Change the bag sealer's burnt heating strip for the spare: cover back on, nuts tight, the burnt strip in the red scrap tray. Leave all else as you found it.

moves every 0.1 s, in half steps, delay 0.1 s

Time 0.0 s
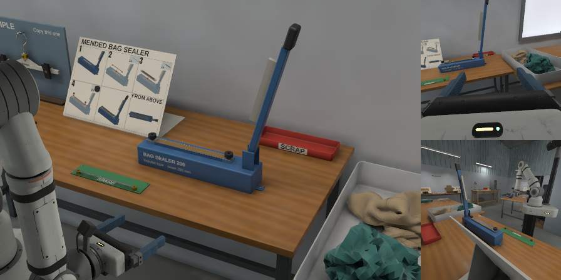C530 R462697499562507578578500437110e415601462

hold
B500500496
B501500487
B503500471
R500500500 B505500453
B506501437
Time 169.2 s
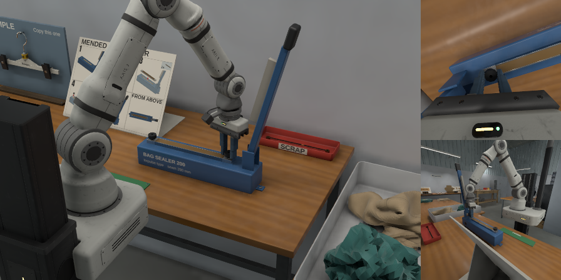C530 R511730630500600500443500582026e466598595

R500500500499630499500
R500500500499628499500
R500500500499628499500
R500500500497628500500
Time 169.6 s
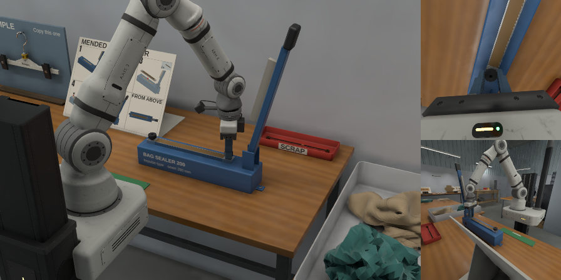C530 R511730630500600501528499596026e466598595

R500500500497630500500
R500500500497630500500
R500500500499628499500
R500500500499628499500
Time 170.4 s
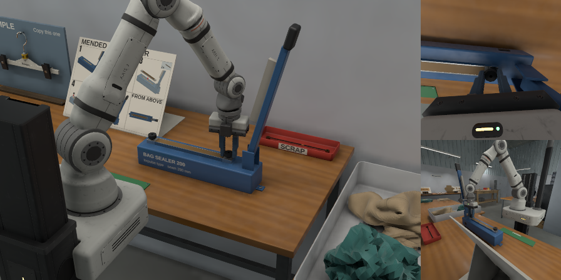C530 R511730630500600500587500451026e466598595

R500500500499534499500
hold
hold
hold
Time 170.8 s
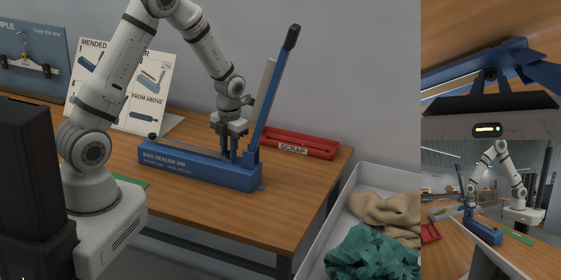C530 R511730630500600500573500432025e466598595

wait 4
R500502500500498500510
R500502500500490500507
R500502500500450500500
R500502500500406500500
R500498500500378500500
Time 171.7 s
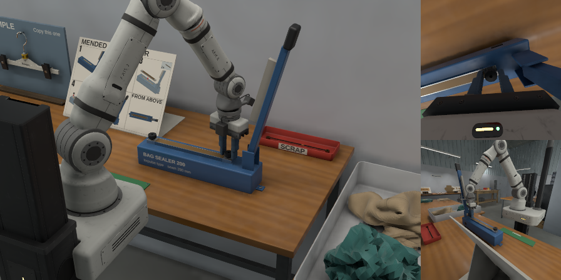C530 R511730630500600500586500449036e466598595

R500498500501372501500
R500500500501372501500
R501500499501372501500
R500500500500372500500
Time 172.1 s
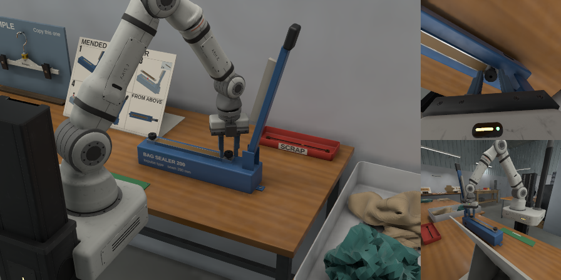C530 R511730630500600500594500534033e466598595

R500498500501370501500
R499500499501370501500
R501500499501372501500
R500500500500372500500
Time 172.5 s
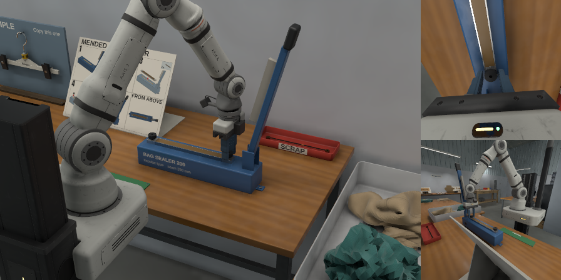C530 R511730630500600500532500595033e466598595

R500500500500372500500
R500500500500372500500
R500500500500372503500
R500498500500370503500
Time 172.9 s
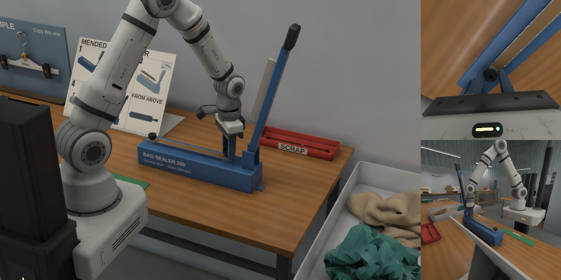C530 R511730630500600500446500584033e466598595

R500500500501370501500
R500498500501372501500
R499500499500372500500
R500500500500372500500
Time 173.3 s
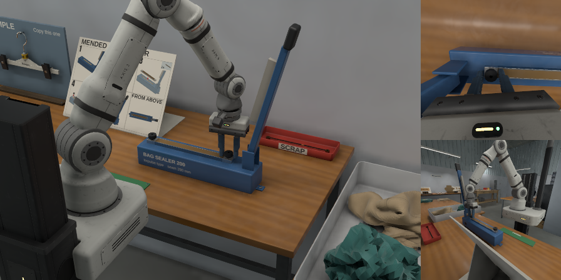C530 R511730630500600500401500511033e466598595

R500500500501380501500
R500500500501420501500
hold
hold
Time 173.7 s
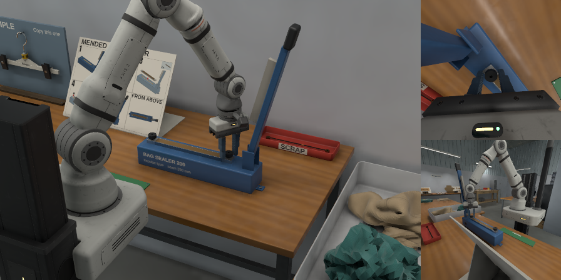C530 R511730630500600500416500446032e466598595

R500498500500500500500
hold
hold
R500500500500500500485
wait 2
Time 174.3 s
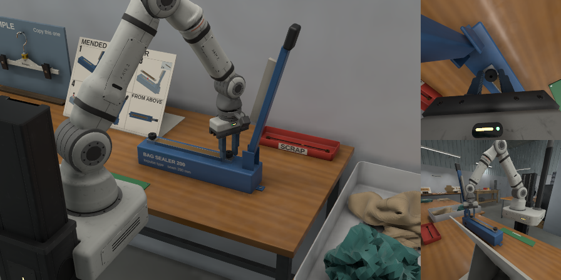C530 R511730630500600500417500445029e466598595

hold
hold
hold
R500500500500528500500
R500500500499574499500
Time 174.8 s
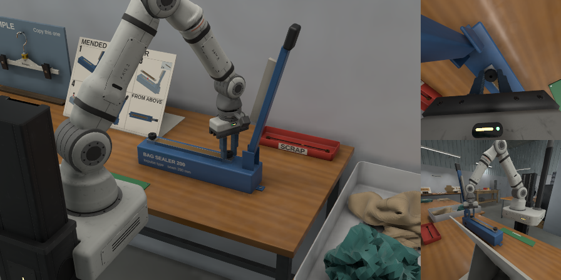C530 R511730630500600500416500446026e466598595

R500500500499612499500
R500500500499626499500
R500500500499628499500
R500500500499628499500
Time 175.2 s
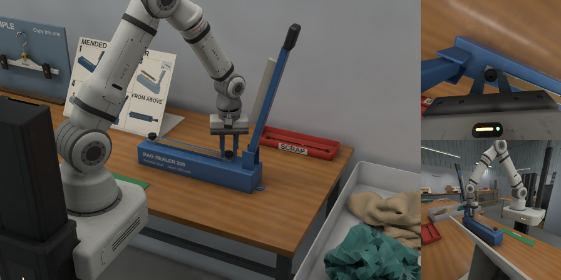C530 R511730630500600500402500518026e466598595

R500500500499630499500
R500500500499630499500
R500500500497628497500
R500498500497628497500
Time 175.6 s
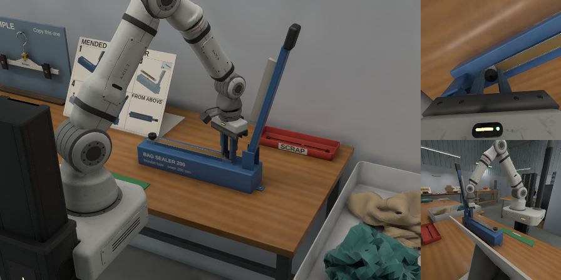C530 R511730630499600500443499582026e466598595

R500498500497628497500
R500498500499630499500
R500498500499628499500
R500498500499628499500
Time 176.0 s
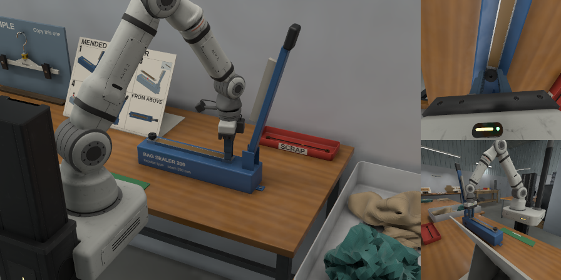C530 R511730630500600500539500592026e466598595

R500498500499628499500
R500498500499630499500
R500498500499630499500
R500498500499630499500
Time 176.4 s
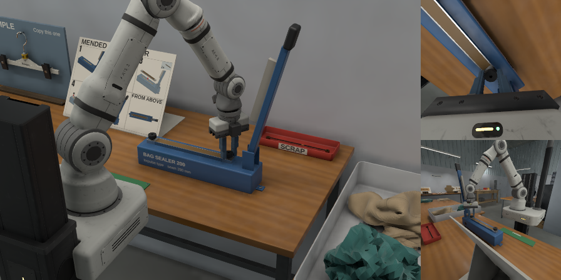C530 R511730630500600500596500527026e466598595

R500498500499628499500
R500498500499628499500
R500498500499602499500
R500498500499554499500
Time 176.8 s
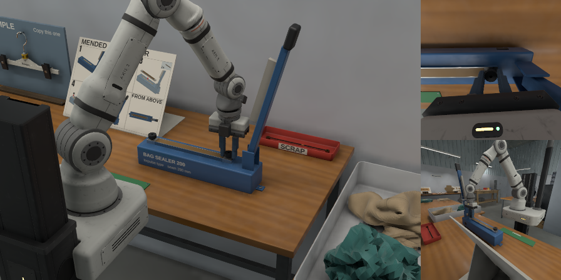C530 R511730630500600500582500443026e466598595

R500498500499516499500
hold
hold
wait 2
R500498500500498500510
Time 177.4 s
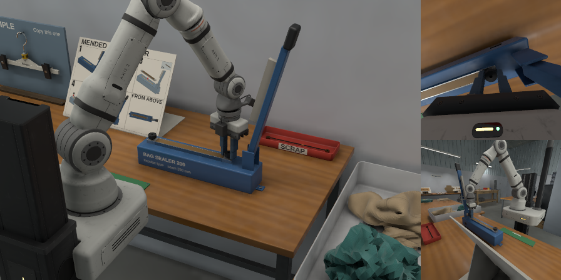C530 R511730630500600500573500432026e466598595

R500498500500490500507
R500498500500450500500
R500498500500406500500
R499500499500380500500
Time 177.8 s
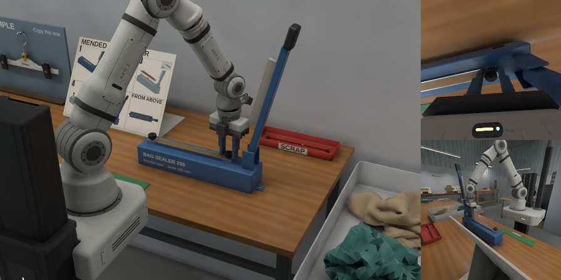C530 R511730630500600500591500459033e466598595

R499500499501374501500
R499500499500372503500
R501500499500370503500
R500500500501370501500
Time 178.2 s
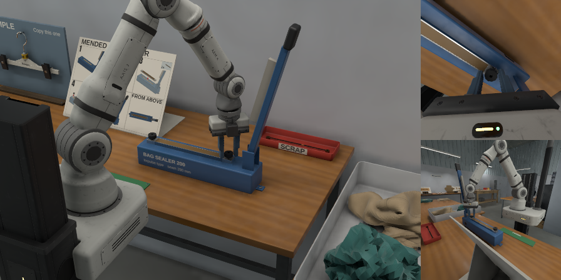C530 R511730630500600500589500545033e466598595

R500500500501372501500
R500500500501372501500
R500500500500372500500
R500500500501372501500
